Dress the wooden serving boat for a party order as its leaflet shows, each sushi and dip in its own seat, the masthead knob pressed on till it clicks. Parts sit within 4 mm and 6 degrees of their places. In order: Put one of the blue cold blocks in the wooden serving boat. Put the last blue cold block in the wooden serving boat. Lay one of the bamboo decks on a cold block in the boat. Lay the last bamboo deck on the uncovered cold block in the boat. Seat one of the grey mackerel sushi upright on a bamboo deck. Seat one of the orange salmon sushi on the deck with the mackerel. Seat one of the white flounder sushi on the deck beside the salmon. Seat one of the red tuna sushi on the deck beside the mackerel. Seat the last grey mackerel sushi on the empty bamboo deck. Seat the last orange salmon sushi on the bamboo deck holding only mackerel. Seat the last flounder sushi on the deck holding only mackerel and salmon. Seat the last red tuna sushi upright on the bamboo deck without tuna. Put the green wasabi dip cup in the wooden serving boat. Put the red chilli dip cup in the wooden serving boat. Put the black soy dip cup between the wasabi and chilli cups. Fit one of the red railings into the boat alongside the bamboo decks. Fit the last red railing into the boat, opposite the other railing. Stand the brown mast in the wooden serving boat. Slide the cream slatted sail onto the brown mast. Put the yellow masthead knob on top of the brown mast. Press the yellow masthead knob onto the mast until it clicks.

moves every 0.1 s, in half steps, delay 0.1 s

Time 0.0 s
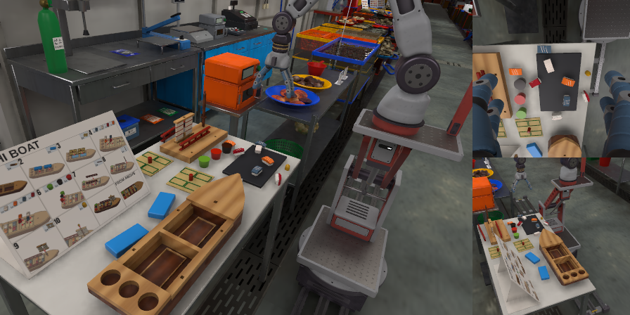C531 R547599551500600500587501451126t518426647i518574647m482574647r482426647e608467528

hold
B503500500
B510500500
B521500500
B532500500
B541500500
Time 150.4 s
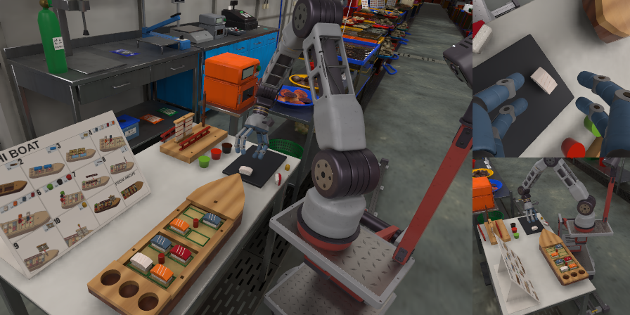C531 R528647505482586451418460459065t518460647i518540647m482540646r482460647e558523479

R495482485544456505500
R495484485542454500500t500502500i500498500m500498500r500502500
R493484484542454497500t500505500i500495500m500495500r500505500
R494486487538454495500t500508500i500492500m500491500r500508500
R496490488534458495500t500510500i500490500m500489500r500510500
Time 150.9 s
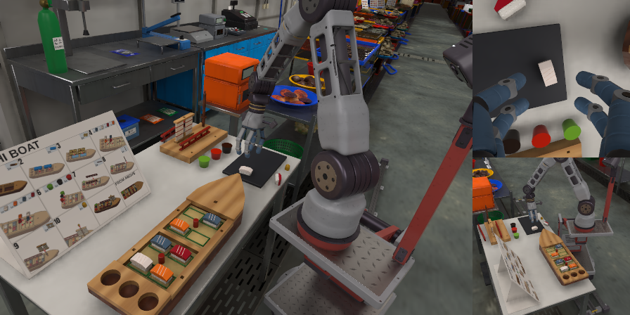C531 R526643502494598483446483418058t518463647i518537647m482537647r482463647e557510459

R495500490527466493500t500502500i500496500m500497500r500504500
R498514492517480494500t500506499i500491498m500492498r500509498
R499524497507490497500t500502500i500498500m500498500r500502500
R500518500t500501500i500499500r500501500
R500508500t500504499i500494499m500495499r500505499
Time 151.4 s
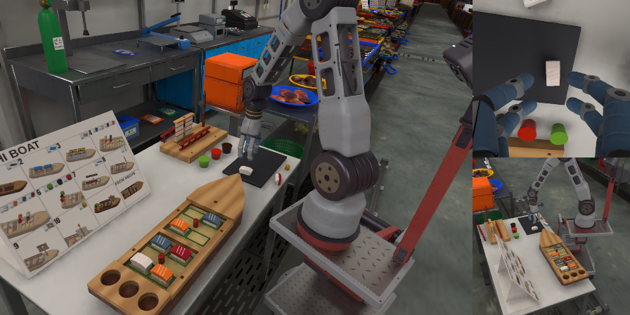C531 R526646500500600499465499406040t518471646i518528646m482528646r482472646e555507452

R500502500t500501500i500499500m500499500r500501500
Rt500501500i500498500m500498500r500502500
R500502500i500502501m500501501r500499501
R498510499
R497524498503502499500
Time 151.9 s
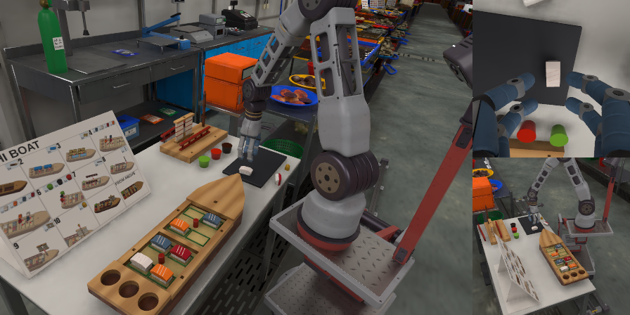C531 R526647500500600499465499406037t518473646i518526646m482526646r482474646e555508453

R498540496
R498548496
R497546498
R498538499i500498500m500498500r500502500
R500530500t500504501i500495500m500495500r500505500
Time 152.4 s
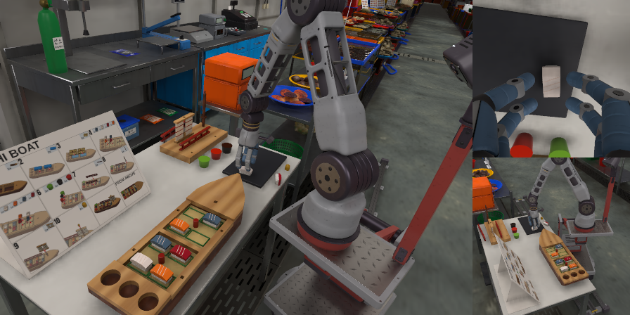C531 R525657500500600500464500407038t518473646i518527647m482527647r482473647e550512459

R500524500t500508501i500495500r500505500
R500514500t500510500i500495500m500495500r500505500
Rt500505500i500495500m500495500r500505500
Rt500503500i500495500m500495500r500505500
Rt500502499i500497499m500498499r500502499
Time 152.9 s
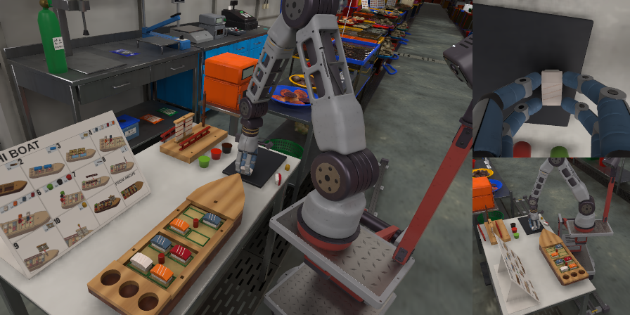C531 R525662500500600500464500407023t518482647i518521647m482520647r482480647e548515463

R500498500t500507497i500493497m500494497r500507497
R500486500t500508497i500490497m500491497r500509497
R500468500i500490496
R499440497i500490497
R495418492
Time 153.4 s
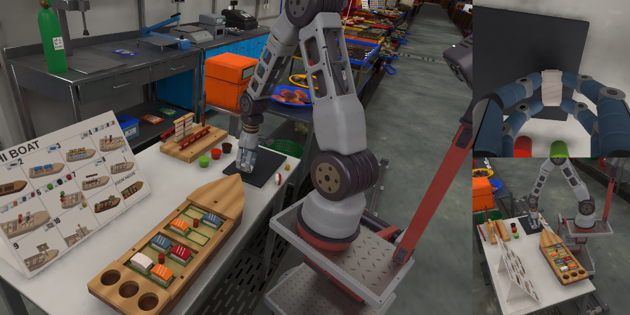C531 R525657500500600501464501407021t518483646i518519646m482519646r482482646e549513460

R488410481500502500500i500491497
R480418467
R468444448500502500500
R458470430500504500500
R451484419500506500500
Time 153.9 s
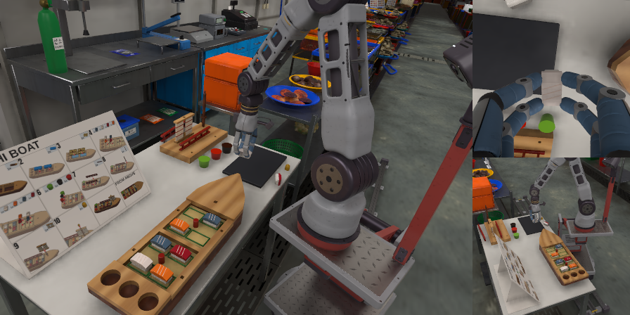C531 R520638490500600501462501407021t518483646i518519646m482519646r482482646e557503442

R451488415
R449492414497504501500
R449496411497506501500
R448498413
R448500413500504500500
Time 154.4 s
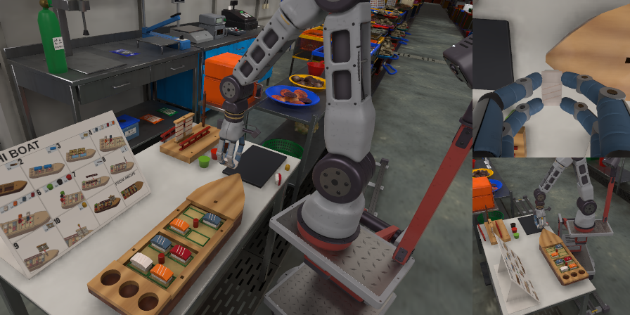C531 R506635467500600501458501409021t518483646i518519646m482519646r482482646e556501430

R448502413499506502500
R448504413497506501500
R448508413497504501500
R446510412497504501500
R448512413499504502500
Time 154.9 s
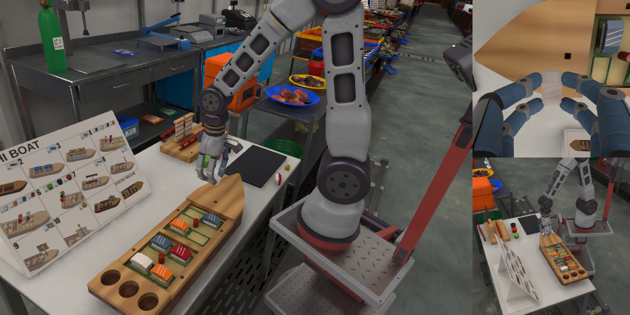C531 R493636443501600501454501411021t518483646i518519646m482519646r482482646e551501423

R449514418499504502500
R458518433497504501500
R470520452497504501500
R483526474
R493530489
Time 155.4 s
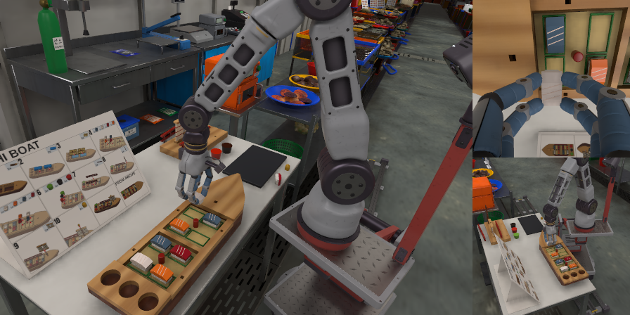C531 R482640425500600501451501413021t518483646i518519646m482519646r482482646e542504417

R498522499500500500500
hold
hold
hold
R503506499497496501500
R505514499497494501500
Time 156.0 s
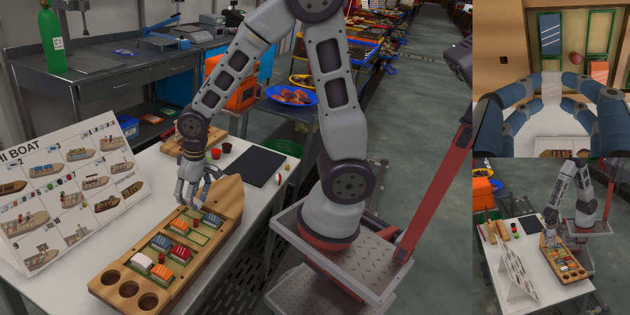C531 R482644425500600501451501413021t518483646i518519646m482519646r482482646e538505417

R504524498497494501500
R501530498t500505498i500493498m500494498r500506498
R500530500500500500500t500502499i500498499m500498499r500502499
R500524500t500499500i500501500m500501500r500499500
hold
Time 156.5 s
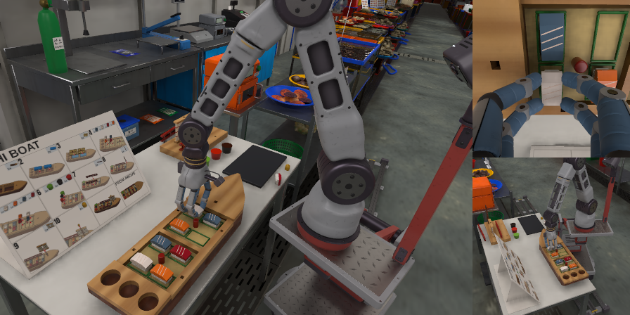C531 R483651424500600499454499411022t518482646i518520646m482519646r482481646e533508418

R502504501t500499500i500501500m500501500r500499500
Rt500499500m500501500r500499500
Rt500498500i500502500m500502500r500498500
Rt500498500
Rt500497500
R500498500r500499500
R500484500
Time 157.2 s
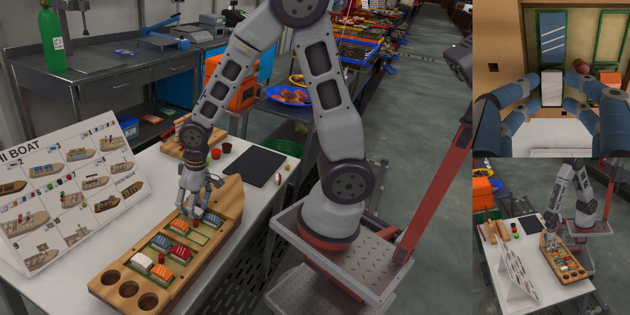C531 R483652424500600499454499411028t518479646i518523647m482522646r482478646e532508419

R501468503
R515458514500498500500r500499500
R533456527500496500500t500498500i500502500m500502500r500497500
R555462545500492500500t500494500i500505500m500506500r500494500
R569470560501490498500t500491500i500508500m500509500r500491500
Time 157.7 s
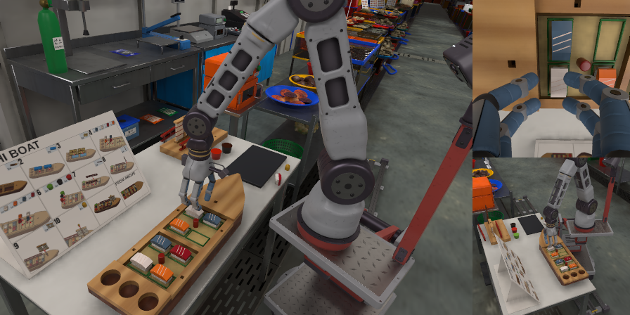C531 R486644427500600499455499411031t518477646i518524647m482523646r482477646e541504419

R579476566499488497500t500490500i500510500m500511500r500490500
R581480567499488497500t500490500i500511500m500511500r500489500
R581484567501488498500t500491500i500510500m500510500r500490500
R583486568501488498500
R582492570501488498500
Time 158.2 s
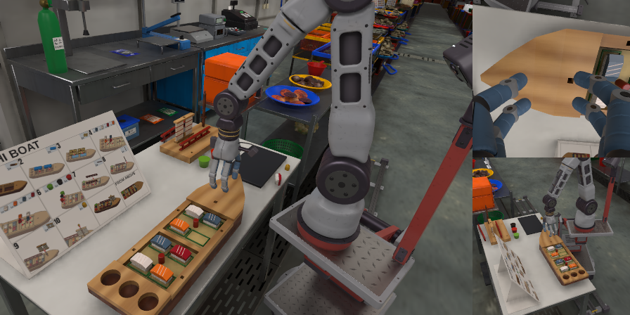C531 R506637445500600499465499406059t518462647i518537647m482537646r482463646e558499422

R583496571502488497500
R583500571502488497500
R584504569499488497500
R582508570499488497500
R582512570502488497500
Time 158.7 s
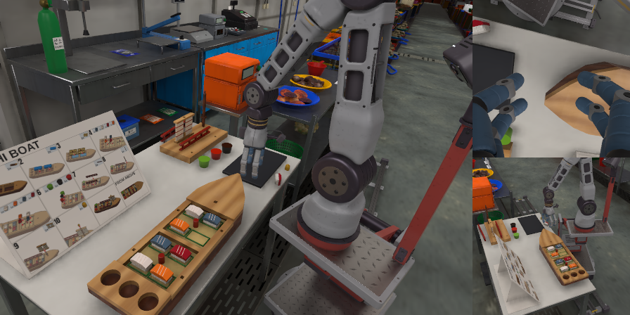C531 R526636462501600499474499403065t518459647i518540647m482540646r482459646e567498424

R582518570502488497500
R580522569502488497500
R579524571502488497500
R578528568501488498500
R569532560501490498500
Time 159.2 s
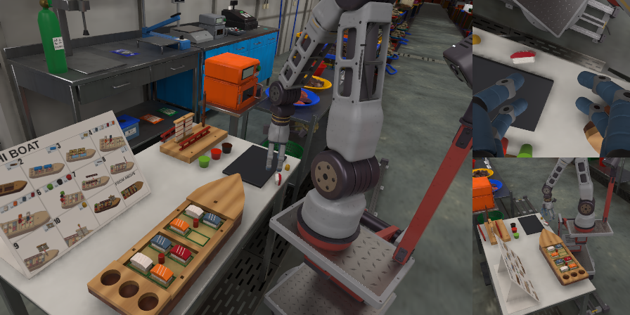C531 R550641483503600499486499401065t518459647i518540647m482540646r482459646e569500435

R554534546502492497500
R532536528
R515534514501498498500
R504522505
hold
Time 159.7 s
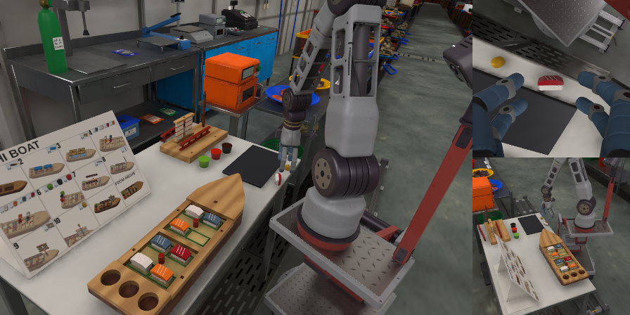C531 R562650493504600499492499400065t518459647i518540647m482540646r482459646e570504450

hold
hold
R500516500
R501534498
R503554499500502500500
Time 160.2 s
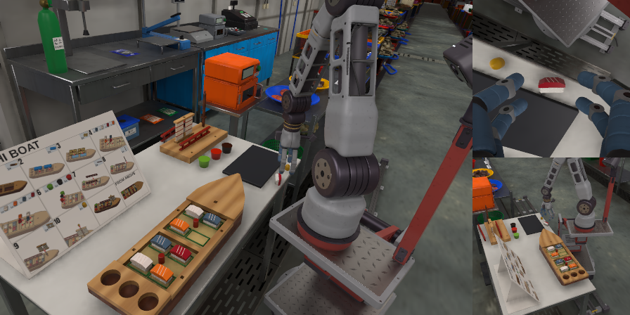C531 R562652493504600499492500400065t518459647i518540647m482540646r482459646e569505452

R503562499t500502500i500498500m500498500r500502500
R503552499t500505500i500495500m500495500r500505500
R501534498t500505500
R500518500503500499500t500505500i500495500m500495500r500505500
Ri500495500m500495500r500505500
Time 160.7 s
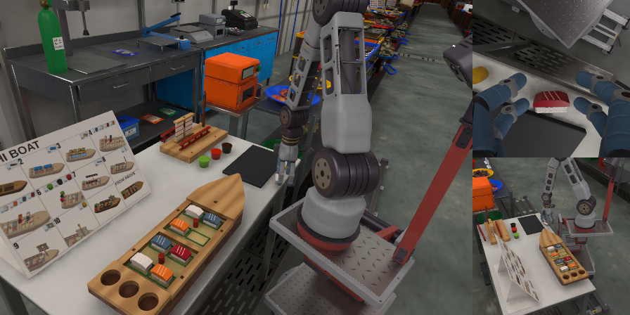C531 R562664493504600499491499400059t518463647i518538647m482538646r482462646e566512466

Rt500501500i500499500m500499500r500501500
Rt500502500i500497500m500497500r500503500
Rt500506499i500492499m500492499r500508499
Rt500503500i500497500m500497500r500503500
Rt500501500
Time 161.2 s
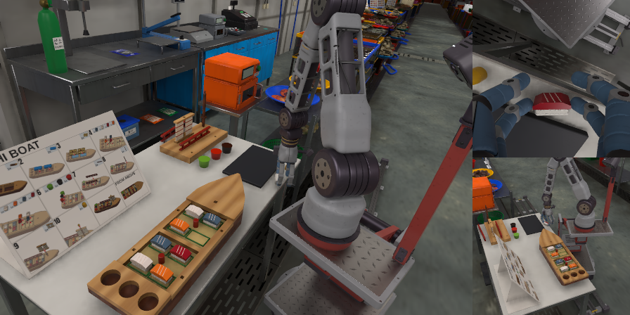C531 R562666493504600500491501400047t518468646i518531647m482531646r482468646e566513467

Rt500502500i500496499m500495499r500506499
Rt500506499i500491498m500489498r500511498
hold
Rt500505499i500493499m500488498r500511498
Rt500497501i500506502m500498500r500502500
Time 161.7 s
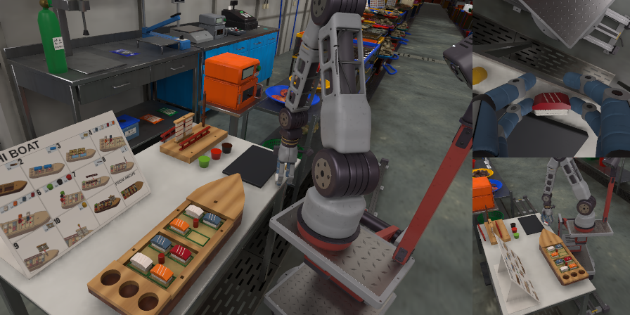C531 R562666493504600500491501400031t518475645i518522645m482530646r482470646e566513467

hold
Rm500497500r500503500
Rr500504500
Ri500501500m500496500
R500498500r500505500
R500486500m500495499r500505499
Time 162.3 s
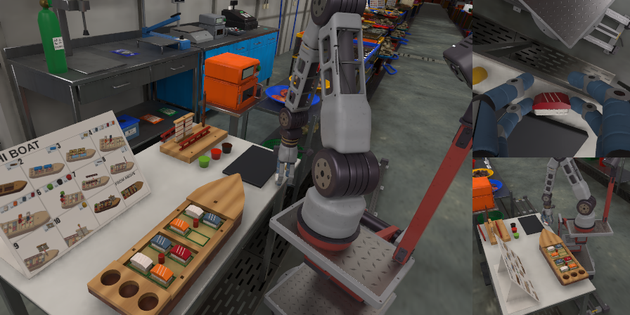C531 R562666493504600500491501400041t518472647i518528647m482531647r482469647e566512466

R500470500r500506499
R493452503498500492500m500494499
R485446505497500482500r500506499
R471464510496500465500m500493499
R460488516493500449500r500507498
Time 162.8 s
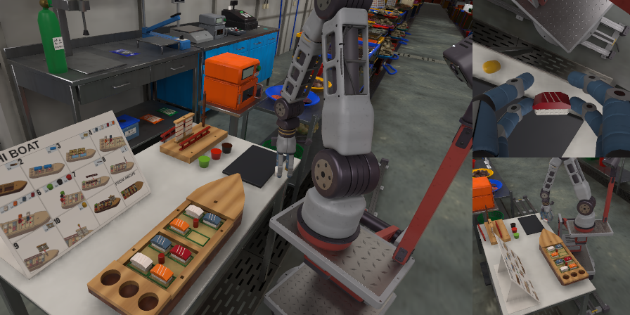C531 R560655494513599499491500400041t518472647i518528647m482531647r482470647e565508457

R454504519494500440500
R455506520495500439500m500492499
R454506519495500439500m500492498r500508498
R454506519494500440500
R454508519494500440500m500491498
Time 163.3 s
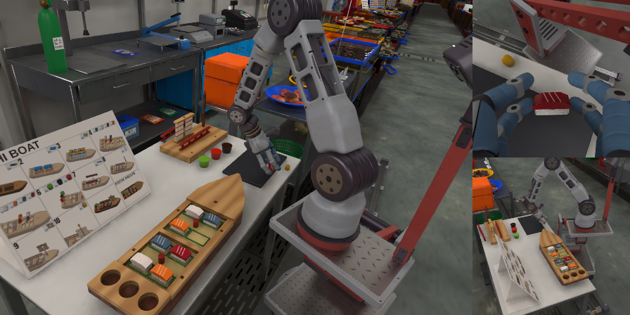C531 R549655498563578495491501400041t518472647i518528647m482530647r482470647e540520466

R455510517492500439500
R457510516494500440500r500509498
R460510516493500445500m500490498
R469508512493500456500
R479510508495500469500r500510498
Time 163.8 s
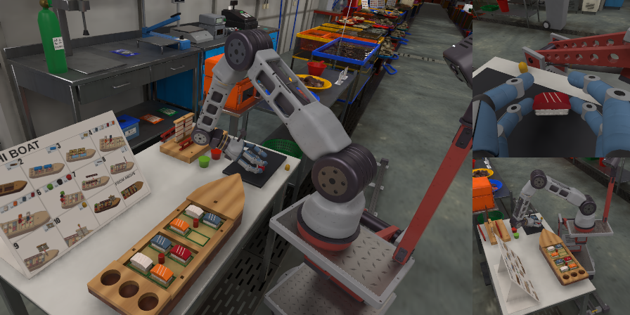C531 R539656502591540492491501400041t518472647i518528647m482530647r482470647e514548476

R492514505498500485500m500489498
R499518502499500495500t500498500i500502500m500491498r500508499
Rt500494500i500506500m500495498r500504499
R500504500t500491500i500509500m500500498r500500499
Rt500490500i500510500m500505499r500495499
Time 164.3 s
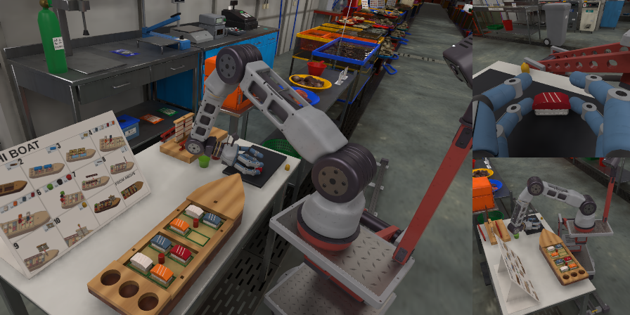C531 R537659503596526492491500400048t518468647i518532647m482530646r482469647e509559478

Rm500506499r500494499
Rm500507500r500493500
Rm500506501r500494501
hold
Rm500503501
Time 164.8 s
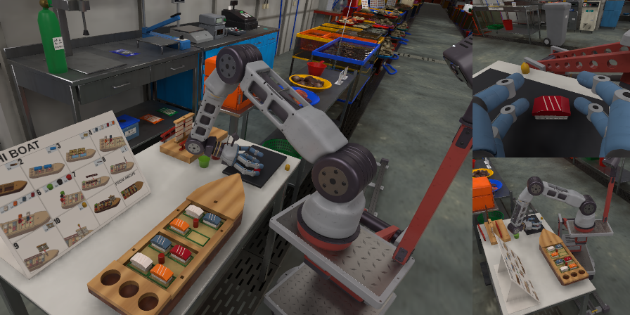C531 R537659503596526492491500400064t518460647i518540647m482538646r482462646e509559478

Rr500499500
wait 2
R486496501
R467492504
R450486505503500502500
R448482506510502506500
R467482504523508516500
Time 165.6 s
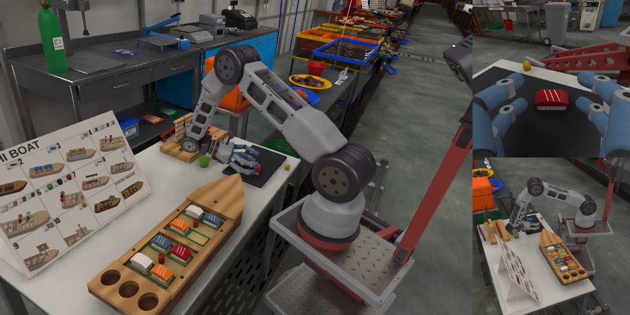C531 R531657504596527492491501400065t518459647i518540647m482541647r482460647e507559477

R496482500534512525500
R511480497542518532500
R513480498545522534500
R514482499547526535500
R514482497544528536500
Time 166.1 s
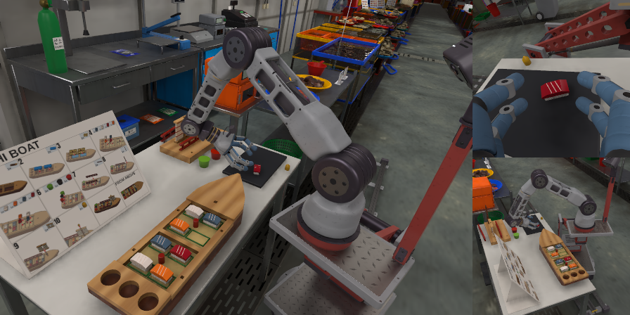C531 R528653504588547492478524405065t518459647i518540647m482541647r482460647e514544472

R515480498541530536500
R515480498538532537500
R515482498534536537500
R514482497531538537500
R515482498530540536500
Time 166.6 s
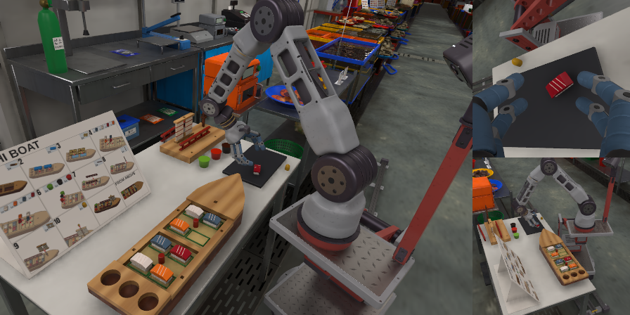C531 R531649504565576495443543430065t518459647i518540647m482541647r482460647e531524465

R515482498527542537500
R515484498524544538500
R515484498521544538500t500502500i500498500m500498500r500502500
R515484498517546538500t500505500i500495500m500495500r500505500
R515484498515546537500t500508500i500492500m500491500r500508500
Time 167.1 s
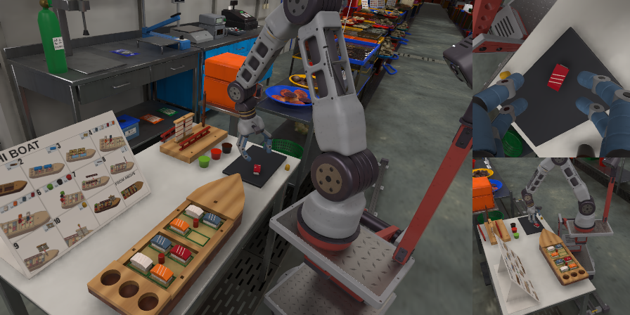C531 R534645503529596497408527473064t518460647i518540647m482540647r482460647e549511456

R514490497510542534500t500510500i500490500m500490500r500510500
R511498497506534529500t500502500i500497500m500497500r500503500
R507514500503522518500t500506499i500491498m500492498r500509498
R504526500502510508500t500503500i500497500m500497500r500503500
R500520500t500501500i500499500m500499500r500501500
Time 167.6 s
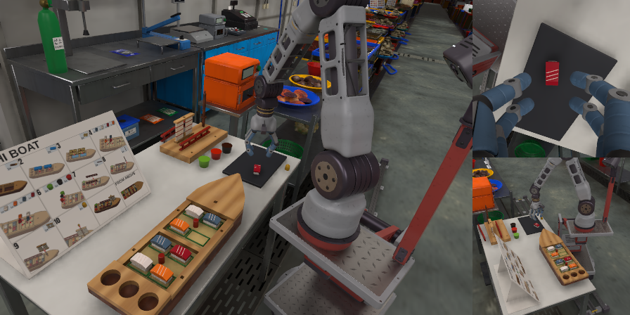C531 R537643503502600500400502506047t518468647i518531647m482531647r482469647e561506451

Rt500504499i500494499m500494499r500506499
Rt500501500i500499500m500499500r500501500
Rt500502500i500497500m500497500r500503500
R500502500t500500501i500502501m500501501r500498501
R500512500
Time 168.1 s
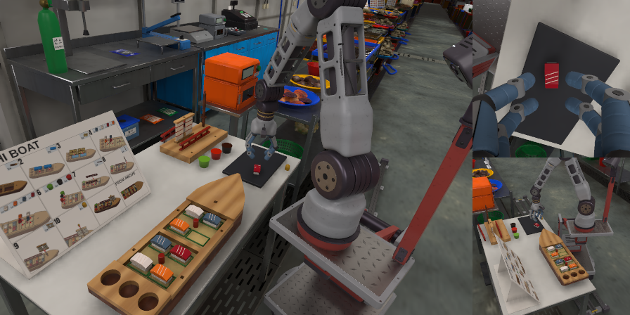C531 R537646503500600501400500509036t518473646i518525646m482526646r482474646e560507453

R500524500
R499538502500502500500
R499548502
R499546502500502500500
R500538500t500502500i500498500m500498500r500502500
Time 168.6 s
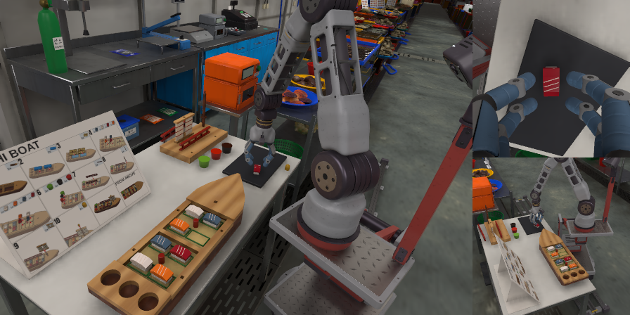C531 R537655503500600500400500510037t518473647i518527647m482526647r482473647e557510459

R500530500t500505500i500495500m500495500r500505500
R500524500t500505500i500495500m500495500r500505500
R500514500t500505500i500495500m500495500r500505500
Rt500505500i500495500m500495500r500505500
Rt500504500i500495500m500495500r500505500
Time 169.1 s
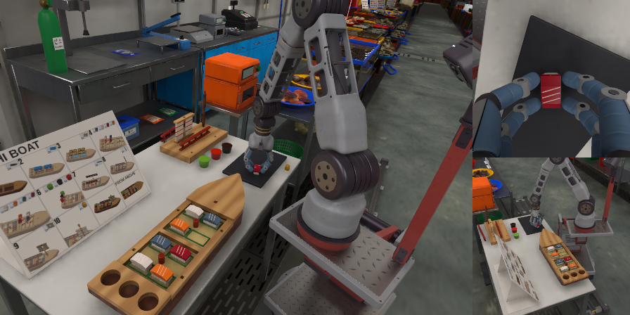C531 R537662503500600500401500510025t518480647i518521647m482521647r482479647e554514465

Rt500503499i500495499m500495499r500505499
R500498500t500506497i500490496m500491496r500509496
R500484500t500507497i500490496m500490496r500510496
R499464497m500491497r500509497
R495434492500498500500
R489416479498492499500
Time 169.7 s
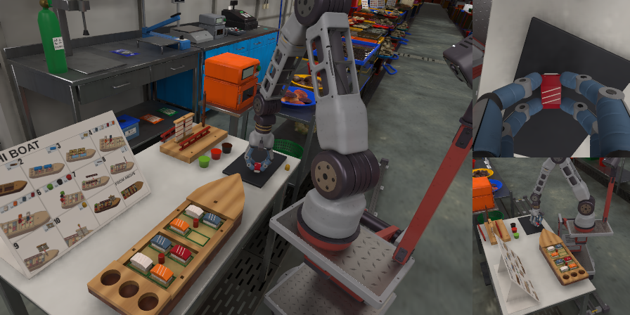C531 R537659503500600500401500510021t518482646i518518646m482518646r482481646e556512462

R478420454500484500500
R467440431500476500500
R460456415498472499500
R454466409497470501500
R454472405497468501500
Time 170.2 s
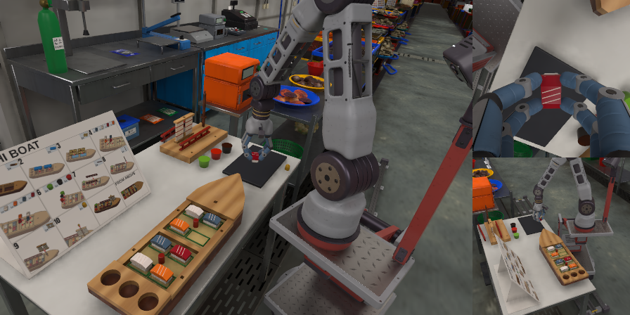C531 R531641492500600501400500497021t518482646i518518646m482518646r482481646e561502440

R454476405497468501500
R453480404499468502500
R453484404499468502500
R454488402498468499500
R453490404497468501500
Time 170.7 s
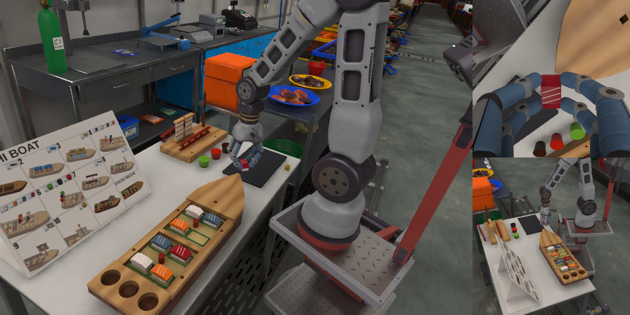C531 R518634463500600501406500465021t518482646i518518646m482518646r482481646e565498424

R451494403497468501500
R451498403497466501500
R451502403497466501500
R452506401497468501500
R452510401499468502500
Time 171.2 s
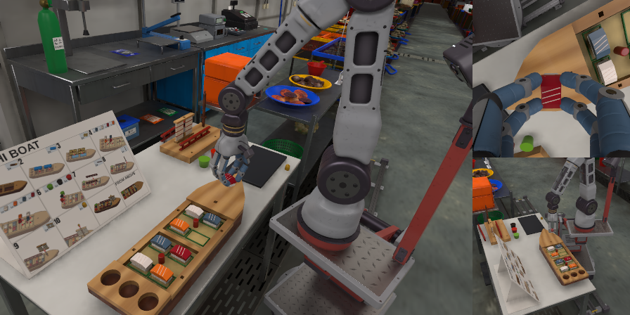C531 R506632437501600501421501439021t518482646i518518646m482518646r482481646e564498417

R451514403499468502500
R450516405497466501500
R452520406497468501500
R457524416497472501500
R465528430497476501500
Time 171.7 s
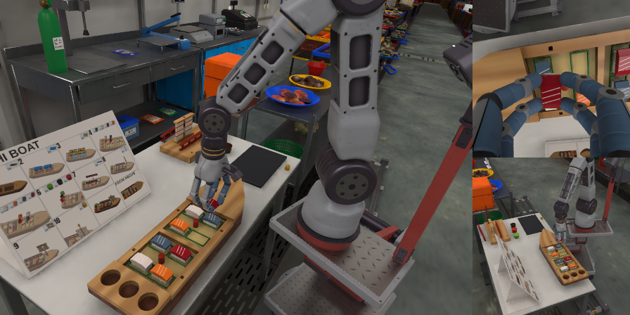C531 R494635411500600501442501418021t518482646i518518646m482518646r482481646e554500412

R477534456497486501500
R491534480
R496522495
R498508499
hold
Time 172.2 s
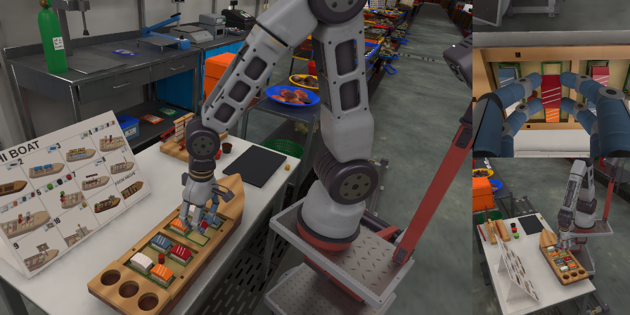C531 R489643400500600500452500412021t518482646i518518646m482518646r482481646e543503408

R500500500500498500500
hold
R500502500
R500510500
R500520500
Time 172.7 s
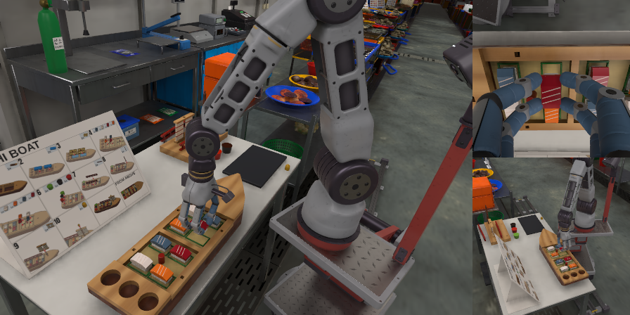C531 R489643400500600500453500412021t518482646i518518646m482518646r482481646e543503408

R500528500500498500500
R500532500t500505499i500493498m500494498r500507498
R500530500t500502499i500498499m500498499r500502499
R500524500t500499500i500501500m500501500r500499500
R502512501
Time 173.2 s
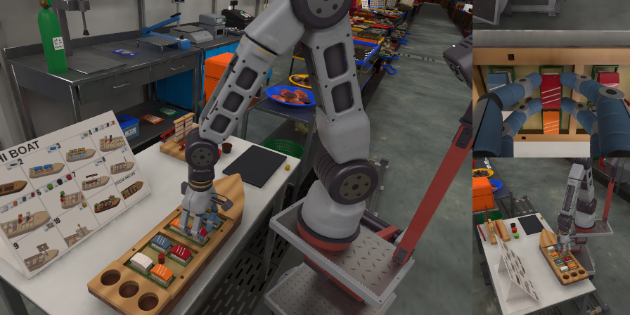C531 R488650400500600500453500411021t518482646i518519646m482519646r482481646e536506407

Rt500499500m500501500r500499500
Rt500499500i500501500r500499500
Rt500498500i500502500m500502500r500498500
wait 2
R500484500t500499500i500501500m500501500
R500466504m500501500
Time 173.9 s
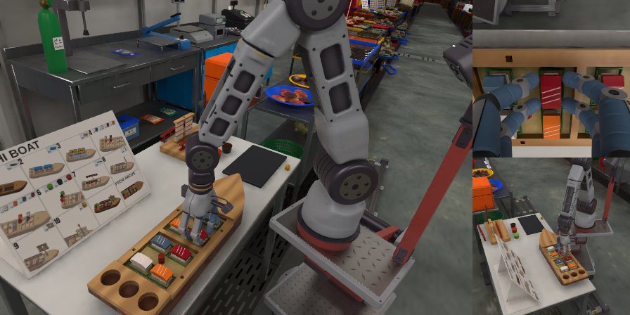C531 R489652400500600500453500411028t518478646i518522647m482521646r482478646e535507407

R499450525
R498448550t500498500i500502500m500502500r500498500
R497464580t500495500i500505500m500505500r500495500
R497488598t500492500i500508500m500508500r500491500
R498500608t500491500i500509500m500509500r500491500
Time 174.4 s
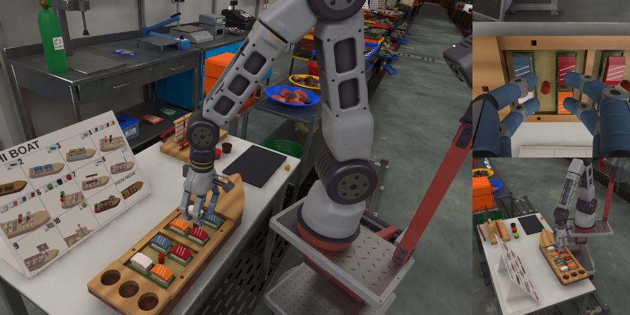C531 R488641411500600499454500411033t518475647i518524647m482524646r482476646e545503412

R497504610t500494500
R495504609
R495502609
R497502610
R497504610
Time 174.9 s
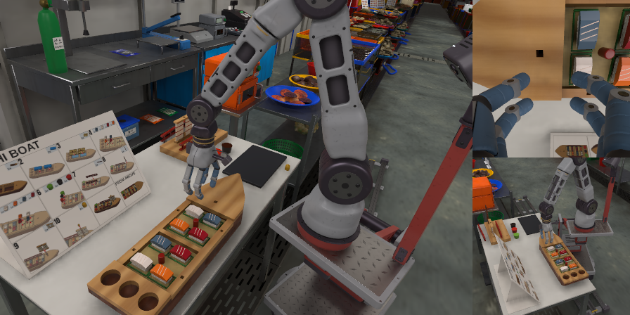C531 R487641437500600499453499411050t518467647i518533647m482533647r482467646e542504423

R496504607
R495504609
R497502610
R495502609
R495502609
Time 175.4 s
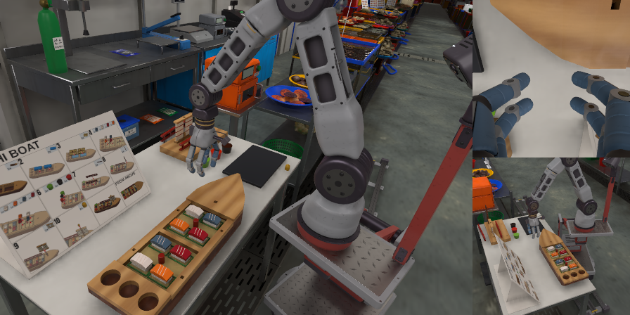C531 R486642469500600499454500411050t518467647i518533647m482533646r482467646e539508437

R495502609
R498502608
R496504607
R498508601
R498512590
